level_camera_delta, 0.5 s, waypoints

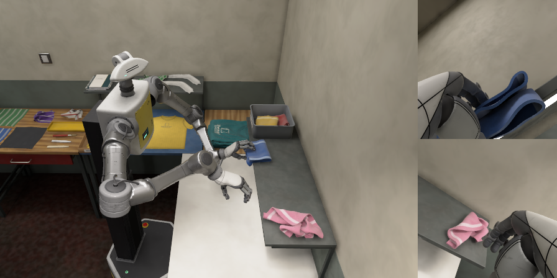R 116 990 912, 17 98 -3, 97 -18 -15, 59, tips 12 13 134, 25 88 136, 6 89 135, -11 89 131. L 240 1169 1404, 96 28 -1, -28 96 0, 55, tips 13 -15 134, 25 -86 135, 7 -87 135, -11 -87 131. Base. Camera 1485, 0 61 80, 100 0 0

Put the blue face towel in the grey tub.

R500500500500500500501t499500500i500500500m500500500r500500500 L500507500500500495499t500500500i500500500m500500500r500500499 B500500500
